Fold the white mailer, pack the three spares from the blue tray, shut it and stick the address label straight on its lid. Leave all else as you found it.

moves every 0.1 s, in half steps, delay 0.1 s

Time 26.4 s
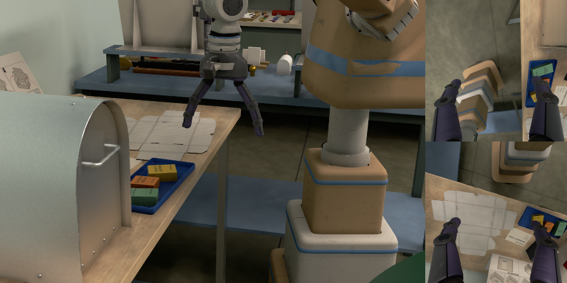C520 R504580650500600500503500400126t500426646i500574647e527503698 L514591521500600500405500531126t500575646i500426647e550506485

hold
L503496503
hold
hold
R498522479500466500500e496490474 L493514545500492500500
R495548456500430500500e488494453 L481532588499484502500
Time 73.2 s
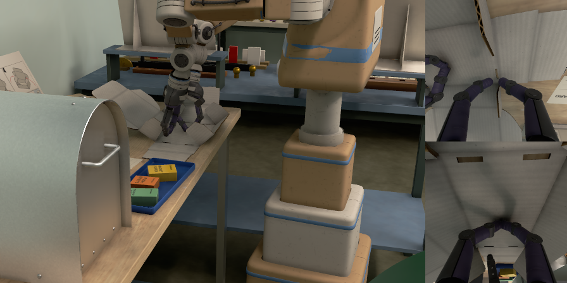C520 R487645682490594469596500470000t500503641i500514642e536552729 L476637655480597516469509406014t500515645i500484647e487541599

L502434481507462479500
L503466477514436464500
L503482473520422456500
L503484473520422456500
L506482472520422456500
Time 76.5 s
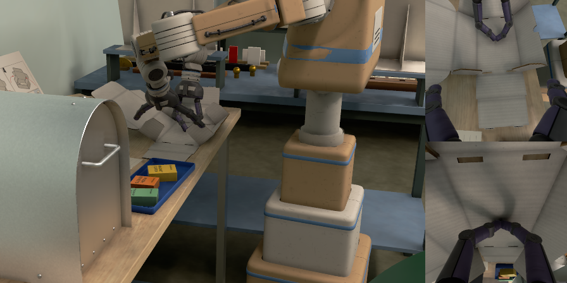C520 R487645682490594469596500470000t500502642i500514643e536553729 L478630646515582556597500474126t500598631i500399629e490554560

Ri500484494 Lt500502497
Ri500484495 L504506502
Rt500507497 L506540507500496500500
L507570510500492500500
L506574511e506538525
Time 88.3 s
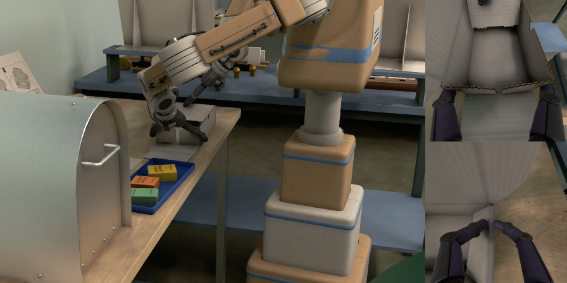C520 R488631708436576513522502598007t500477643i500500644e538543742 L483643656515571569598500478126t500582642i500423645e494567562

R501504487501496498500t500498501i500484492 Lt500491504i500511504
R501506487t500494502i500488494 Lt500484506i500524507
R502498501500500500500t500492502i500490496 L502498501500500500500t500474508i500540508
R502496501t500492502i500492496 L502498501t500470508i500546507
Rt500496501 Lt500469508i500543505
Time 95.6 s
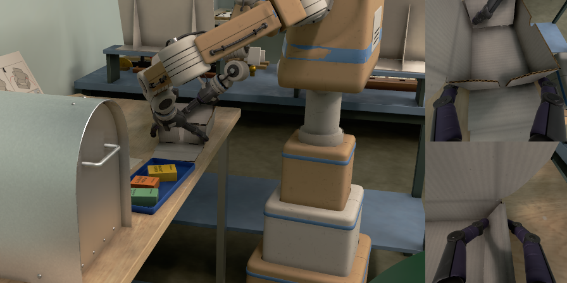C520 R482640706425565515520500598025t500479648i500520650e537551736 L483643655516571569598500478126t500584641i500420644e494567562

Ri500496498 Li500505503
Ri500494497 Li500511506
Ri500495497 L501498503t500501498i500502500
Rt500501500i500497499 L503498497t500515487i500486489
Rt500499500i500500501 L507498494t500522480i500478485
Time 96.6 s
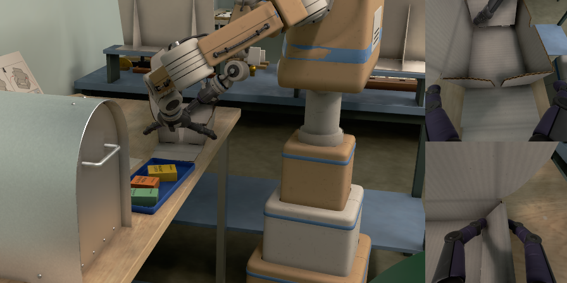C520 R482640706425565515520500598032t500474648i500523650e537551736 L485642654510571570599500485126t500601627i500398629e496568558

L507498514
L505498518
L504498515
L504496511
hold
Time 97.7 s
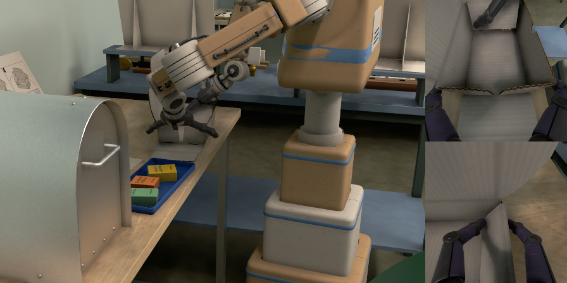C520 R482640706425565515520500598032t500474647i500523650e537551736 L486642658509571570599500487126t500596631i500403632e496569560

Lt500488508i500511507
Rt500502500 L502498501t500488508i500513508
Lt500497501i500506503
Lt500498501i500507503
Ri500499499 Lt500495502i500508504
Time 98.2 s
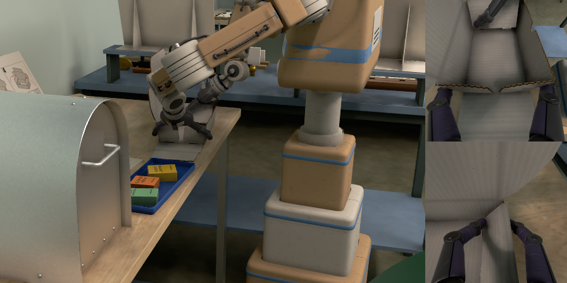C520 R482640706425565515520500598033t500475647i500524650e537551736 L486642657509571570599500487126t500582642i500417642e496569560

hold
Rt500501501i500498499 L503498499t500493503i500508503
Rt500504499i500490496 Lt500493503i500510504
Rt500508497i500484494 Lt500492503i500511504
Rt500512495i500479492 Lt500492504i500512505
Rt500512495i500478492 L503498499t500492504i500513505
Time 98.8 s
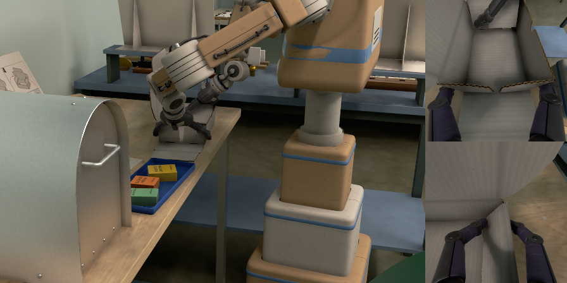C520 R482640706425565515520500598029t500477647i500522648e537551736 L486642657509571570599500487126t500579643i500421643e496569560

Rt500511496i500477491 Lt500491504i500514505
Lt500486505i500518506
Rt500504499i500482493 Lt500482507i500522508
Rt500502500i500485495 L501498503t500487505i500515506
Rt500500501i500488496 L495500502500502500500t500490504i500509504
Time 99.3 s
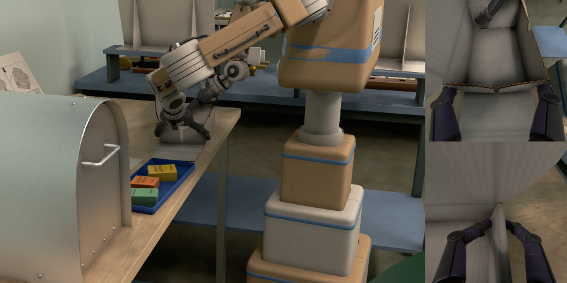C520 R482640707425565515520500598015t500485644i500517646e537551736 L486642657509571570599500487126t500575645i500427646e496569559

Rt500499500i500490497 L489500504500506500500t500492503i500507503
Rt500498500i500493497 L488500503500508500500t500493503i500505503
Rt500498500i500494498 L488500503500506500500t500494502i500504502
Rt500498500i500495498 L489500504499506502500t500495502
Rt500501500i500492497 L489500504499506502500i500505502
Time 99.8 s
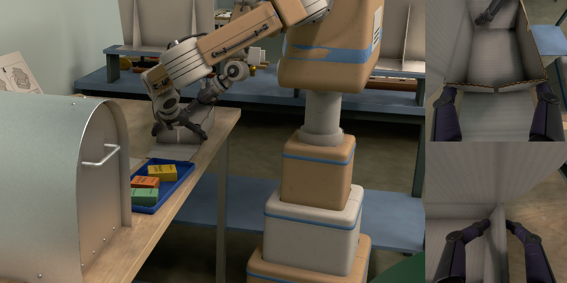C520 R482640706425565515520500598021t500482645i500519647e537551736 L484642656513570570598500482126t500576645i500424646e495568561

Rt500504499i500487496 L494500504500504500500t500496502i500504502
Rt500509498i500481493
Rt500509497i500479492
Rt500506498i500482493 Lt500495502i500505502
R502496495499498502500t500501499i500487495
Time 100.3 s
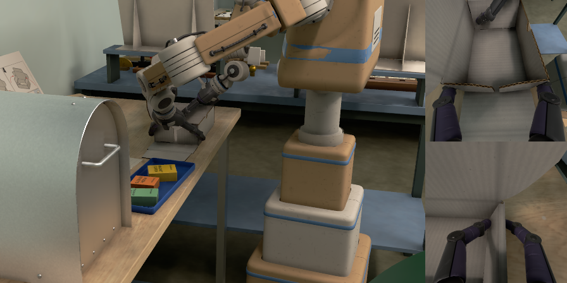C520 R482640707425565515520500598016t500485645i500518647e537551736 L482642656515571569598500479126t500578644i500422645e494567563

R501498498499500502500t500507497i500477490
R498498504t500516492i500466481e504506506
R498498505500502500500t500520490i500461477e506508511
R498498504t500521489i500462477e506508511 L503498503
Rt500520490i500464478e503504508
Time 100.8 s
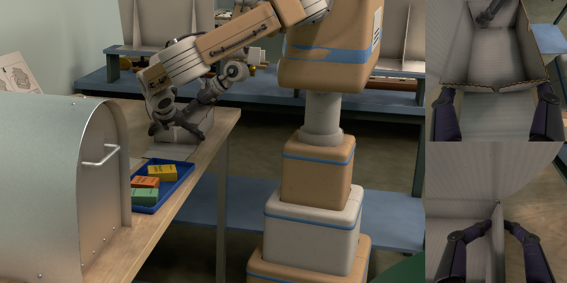C520 R482641708425564516521500598010t500487643i500513645e538552738 L482642656515571569598500480126t500577644i500421644e494567563

Rt500517492i500468480
hold
hold
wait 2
R501498498500498509500t500512494i500473485
R500502500502498516500t500508496i500478489
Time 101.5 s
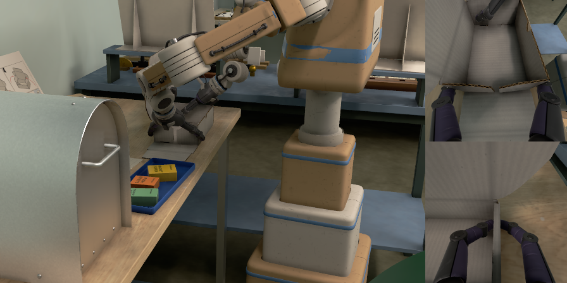C520 R481641708425564516521500598003t500490642i500510645e539553739 L482642656515571569598500480126t500577644i500421644e494567563

R501506498502498516500t500506498i500481492
R503508499502498514500t500504499i500484494
R503510499t500503499i500486494
R501514498t500503499i500488495
R501518498t500502499i500489496 Li500507503
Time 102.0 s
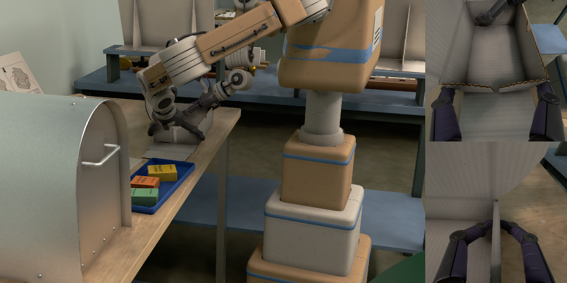C520 R481642708418554517520500598004t500489643i500510645e538554735 L482642656514571569598500480126t500577645i500421644e494567563

R502518496 Lt500495502
R501520498
R501522498 Lt500495503i500508504
Rt500502500i500489496 Lt500493503i500511505
R501520498
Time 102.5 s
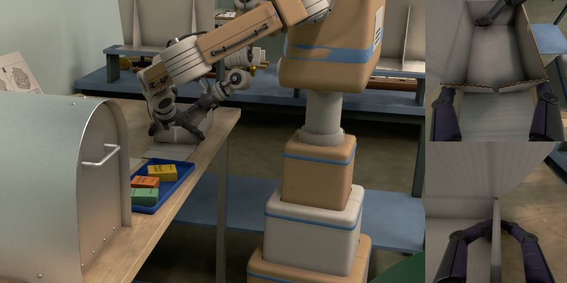C520 R481643708419557516520500598005t500489643i500511645e538554735 L482642656514571569598500480126t500577645i500421644e494567563

Rt500501500 Lt500494502i500509504
Ri500489496 Lt500495502i500507503
R501516498i500492497 Lt500496501i500505502
R498510499i500497499 L503498503t500499501i500502501
R498504499t500499500i500501500 Lt500501500i500499500
R498500499500500504500t500497500i500503500 L501496498t500503498i500497498
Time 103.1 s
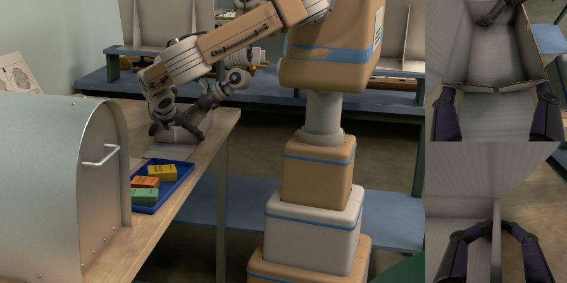C520 R481643708420558516519500598006t500489644i500511646e538554735 L482642656514571569598500480126t500577645i500422645e494567563

R496496500501500498500t500495500i500505500e504504511 L501492494t500504497i500496497
R497492501501500494500t500491501i500509500e508504521 L500488485t500508494i500493495
R502486501499500493500t500493502i500508501e509500524 L499482473t500506497i500495497
R503482499497500492500t500495502 L495476456t500503498i500498498
R504478500498500490500 L494474445
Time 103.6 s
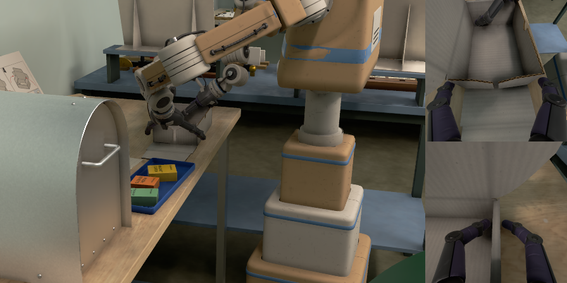C520 R480642708423563515519500598023t500480645i500519646e539554739 L481640653515571569598500479126t500585640i500415641e495566559

R514464498498500490500 L490472439t500499500i500501500
R527448494496500485500t500499500 L489472436
R542430490493498466500e501456518 L490468439e509468460
R550420492491500452500e492432508 L492466444e507466464
R538444499495502463500e494448499 L496478465
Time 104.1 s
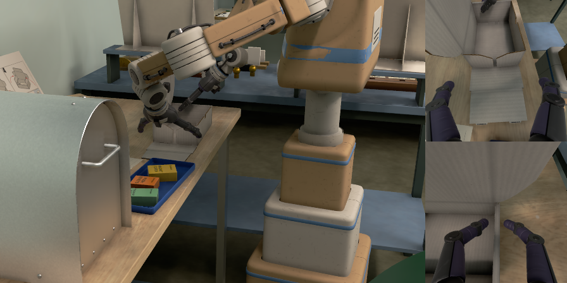C520 R486631706435575511518501598027t500478646i500522647e541548746 L478633636514571569598500479126t500585640i500416640e498559546

Re497482497 L500492489
hold
hold
hold
hold
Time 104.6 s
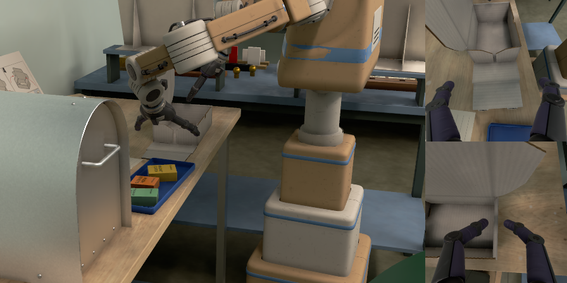C520 R491625706448585510519500598028t500478646i500522647e540542746 L477631632515571569598500479126t500584640i500416640e499556543

R504496500
R505496502
hold
R504498502
hold
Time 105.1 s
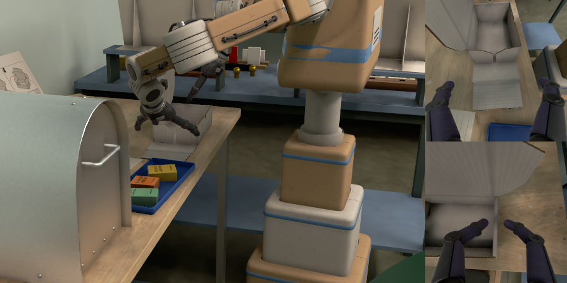C520 R491625706448585510519500598028t500478646i500522647e540541746 L477631632515571569598500479126t500584640i500416640e499556543

hold
R501496492492518494500t500505500i500495500 L504492495497522516500t500489506i500511506
R498494484483534488500 L506486492494544532500
R497494481480538487500i500495500e486488467 L506482492492552538500t500490505i500511505
R497494481480538487500t500504500i500495500e486480472 L508482492492554538500t500494502i500509502
R497494481478540486500t500504500i500495500e489486471 L508482492492554538500t500495501i500514501
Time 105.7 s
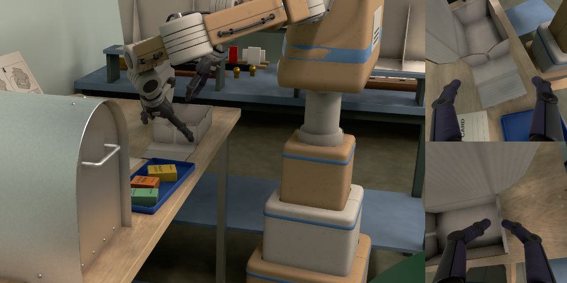C520 R490625703458590510541509591018t500482646i500517647e538540741 L478629629518577561584520450126t500573646i500427646e496552545

R497494481478540486500t500504500i500495500e491486476 L508482492493552536500t500496500i500513500
R497494481480538487500t500504500i500495500e492488479 L509484491493552536500t500494500i500512500
R497494481480538487500t500504500i500495500e493502482 L510484491492554538500t500490500i500512500
R497494483478540486500t500504500i500495500e494510484 L510484491492554538500t500490500i500512500
R498492484480540487500t500505500i500495500 L508482492492552538500t500491500i500512500
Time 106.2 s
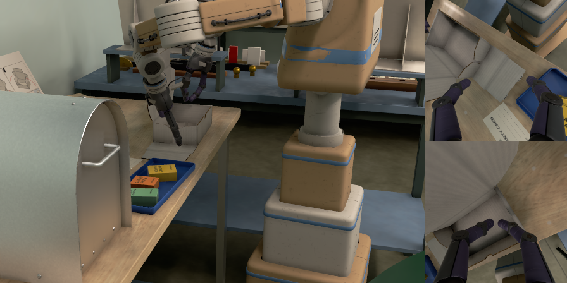C520 R489624697473596505573517566005t500489646i500510647e536538735 L479625626516587547539538416099t500562646i500446647e493545548

R499494482480538487500t500504500i500495500 L508482492492552538500t500493500i500512500
R499496482478538486500t500505500e497498488 L509486491493554536500t500493500i500512500
R498494484480538487500t500503499i500495498e494494484 L502494495494556528500t500492500i500505500
R497494483480538487500t500508496i500487494e494494484 L497504497494560524500t500491500i500505500
R498496484478540486500t500504498i500493497e499500493 L495512498494560519500t500491500i500504500
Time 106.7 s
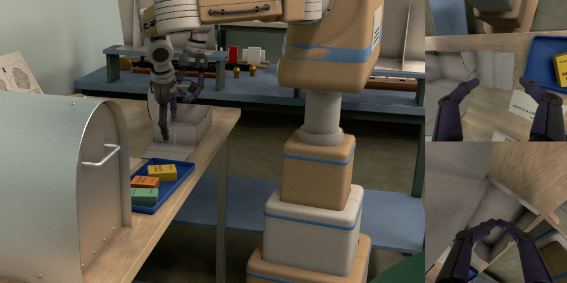C520 R488623692486599494594515532000t500493646i500506647e535538732 L480623624508593535480536409072t500550646i500461647e491539551

R498494484478540486500 L495512498494562519500t500491500
R498494484480538487500 L495510498494562519500t500491500i500502500
R498496484480538487500 L495510498494562519500t500499499i500505499
R500502485482536487500t500503499 L495510498494562519500t500494499i500513498
R501512487484530491500 L495510498494562519500t500497500i500504500e489486535
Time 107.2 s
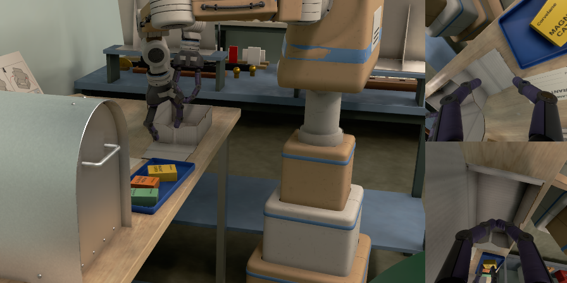C520 R487622687494597478600504493000t500493646i500506647e534540731 L477627623509596525427523436057t500539646i500466646e488537558

R501532494489518495500 L495510498494562519500t500497500i500496501
R503552499t500503498 L495510498494560519500
R504564500i500495497 L495512496494562519500
R504562500 L495510496494558517500
R504536502t500503499i500495498 L499506497495536511500
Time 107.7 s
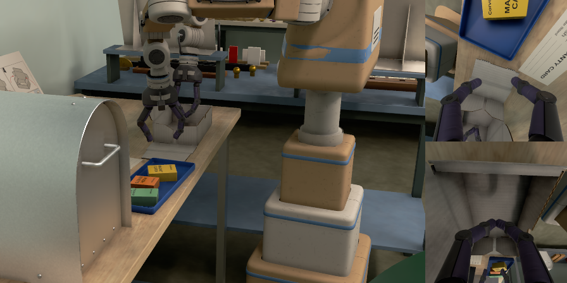C520 R487635685495596472598499482000t500493646i500506647e535548729 L475631621504599515401506488054t500536646i500465647e486535565

L502500501
Rt500502499
Ri500495498
L502496501500502500500
R502498501 L498498504496512505500
